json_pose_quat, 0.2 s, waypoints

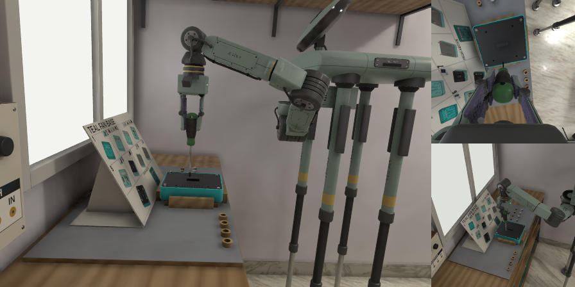R 628 269 1033, -1 0 -100, -98 22 0, 31. Base. Camera 600 1152 1144, -5 -98 -19, -100 4 6
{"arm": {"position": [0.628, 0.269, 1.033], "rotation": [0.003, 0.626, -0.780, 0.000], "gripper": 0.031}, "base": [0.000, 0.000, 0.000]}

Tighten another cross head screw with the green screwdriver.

{"arm": {"position": [0.653, 0.268, 1.034], "rotation": [-0.002, 0.788, -0.616, 0.001], "gripper": 0.023}}
